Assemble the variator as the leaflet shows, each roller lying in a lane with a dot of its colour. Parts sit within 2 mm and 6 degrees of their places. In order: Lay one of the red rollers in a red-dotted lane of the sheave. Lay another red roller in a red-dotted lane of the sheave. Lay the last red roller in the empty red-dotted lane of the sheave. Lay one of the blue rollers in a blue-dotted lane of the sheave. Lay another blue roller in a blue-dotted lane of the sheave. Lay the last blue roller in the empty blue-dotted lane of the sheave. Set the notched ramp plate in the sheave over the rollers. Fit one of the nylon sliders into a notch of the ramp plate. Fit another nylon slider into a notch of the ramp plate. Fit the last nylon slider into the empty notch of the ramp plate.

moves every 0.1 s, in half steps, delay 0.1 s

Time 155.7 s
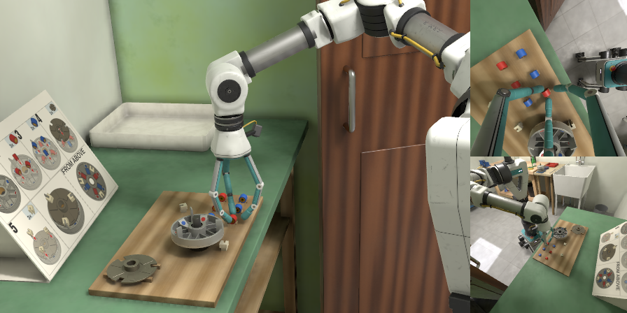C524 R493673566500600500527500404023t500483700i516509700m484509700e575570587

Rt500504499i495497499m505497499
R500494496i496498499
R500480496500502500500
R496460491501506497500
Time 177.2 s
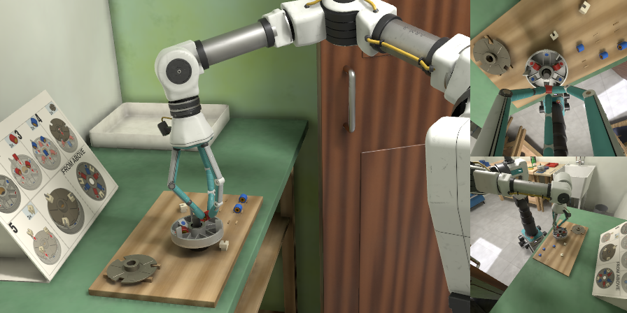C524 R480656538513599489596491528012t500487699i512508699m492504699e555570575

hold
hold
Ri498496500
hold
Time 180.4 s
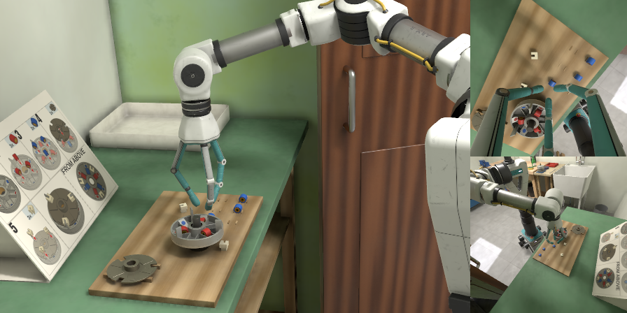C524 R477666568500600498598499478025t500481699i516509699m484509700e563572581

hold
R501500497
hold
hold
R500516496502502499500
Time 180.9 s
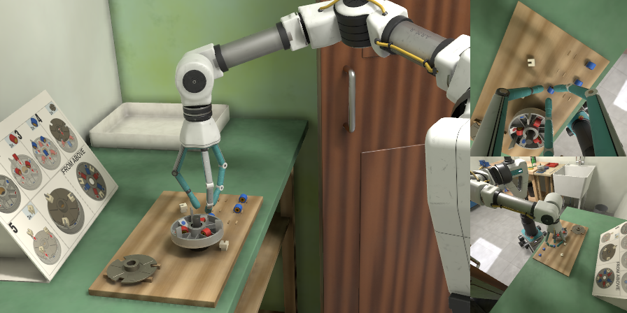C524 R477668570500600500597500476025t500481699i516509699m484509700e563573582

R502532495
R502536495
R501524497t500502500i498499500m503499500
Rt500505500i496498500m505497500
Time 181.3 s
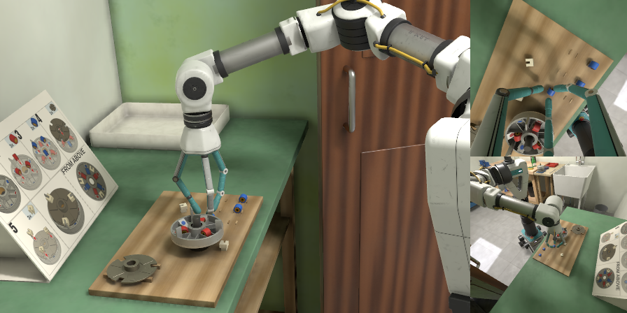C524 R477673570500600500597500475025t500481699i516509699m484509700e563575582

R501502497
Rt500504500i497498500
Rt500502499i497498499m504498498
hold
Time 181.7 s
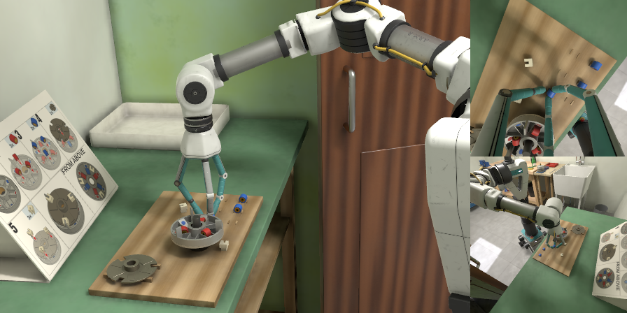C524 R477674570500600500597500475016t500486699i513507699m488507700e562576582

R501494497t500502500i496498499m505498499
R500474496501504502500t500501500i496499499
R498446490502512504500
R489410470504532509500t500499500i498500500m500501500e509444491
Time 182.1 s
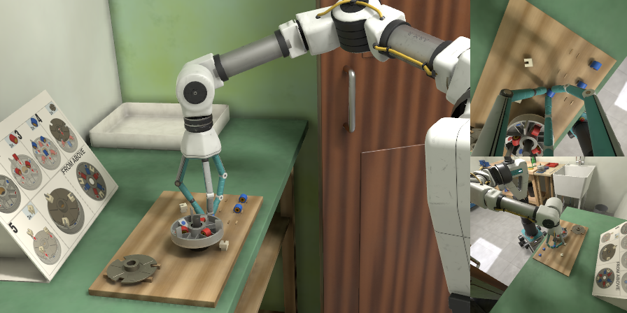C524 R477673570500600500597500474012t500488699i513506699m489505699e563576582

R477390444507550516500t500499501e506424480
R462396410511564519500t500499501i497500500m500502500e484416459
R455424389512568521500e462428445
R458472400511556515500i497500500e453452444
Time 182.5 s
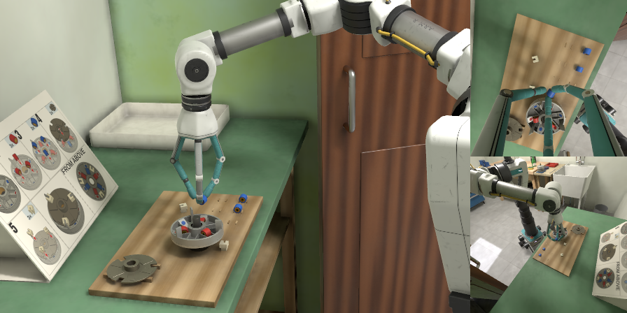C524 R474658563493600505588509453014t500487699i513506700m488506700e564564579

R468508429507540510500e457480458
R483522462504522505500i497500500m502500499e473502479
R495518483
Rm503499499
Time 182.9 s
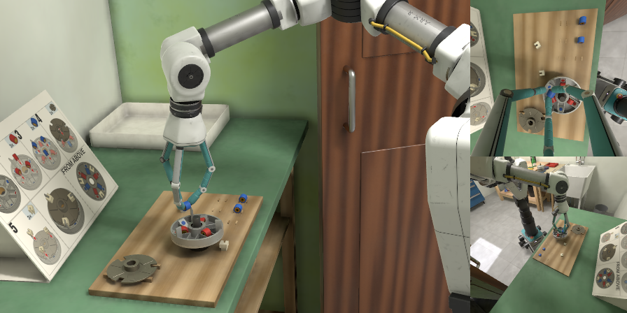C524 R467656550488599512571517432015t500487700i512507700m487507700e556558571

hold
Ri497499499m504499500
hold
Ri497499498m504499499
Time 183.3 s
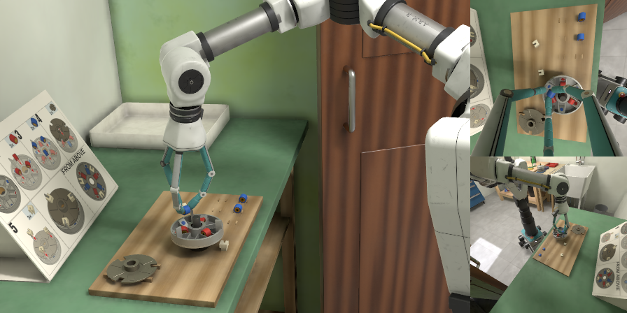C524 R467657550488598513570517431014t500487700i512507700m487507700e556559571

hold
Rm504499498
hold
R499504498500502500500i496499499m504499499
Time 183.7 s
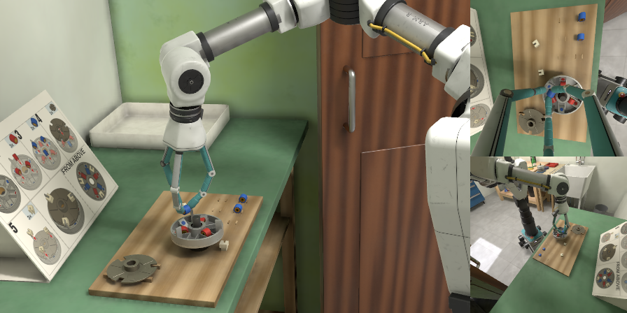C524 R467657550488598513570517431014t500487700i512507699m488507700e556559571

R498520501501506502500
R498534501499510503500
R498538501m505499499
R500532500500504500500i495500499
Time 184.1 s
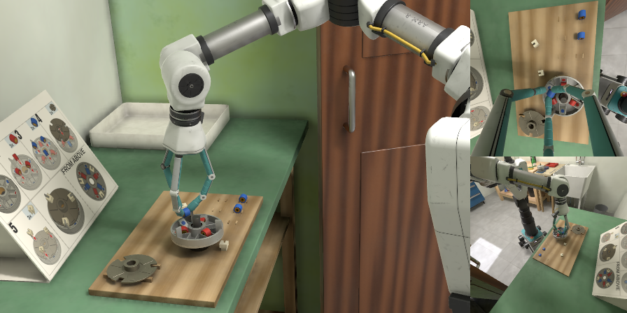C524 R467660550488598513569518429014t500487700i512506699m488506700e555560571

R501520497
R500510496t500496500i498502499m501501499
Ri499502499m501502499
Rm500502499
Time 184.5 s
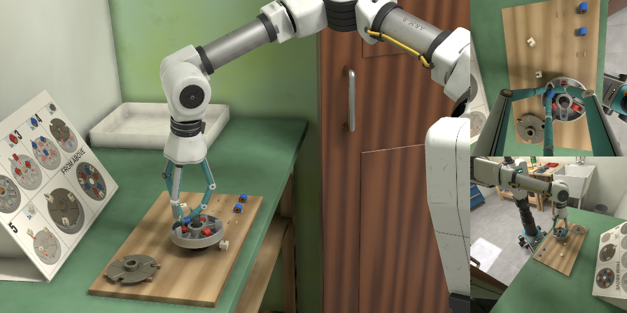C524 R467664551488598513567518428015t500486700i512507700m488507700e554562571

Ri500501499m500501499
hold
Rm500500499
Rm499500500
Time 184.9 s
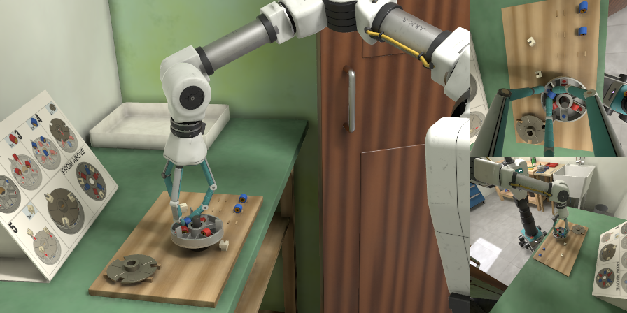C524 R467665551488598513567518428019t500483700i513509699m487509699e554562571

Ri500499501m499500501
Ri501499501m499500501
hold
R501496497i501500500
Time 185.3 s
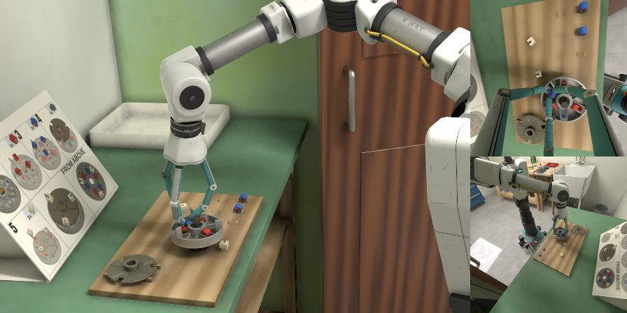C524 R467665550488598513567518428020t500483700i513508699m486509699e554562571

R501480497500502500500
R502458499500504500500t500499500i502501500m498500500
R510426509497510497500t500498500i502501500m498501500
R523402523494520496500
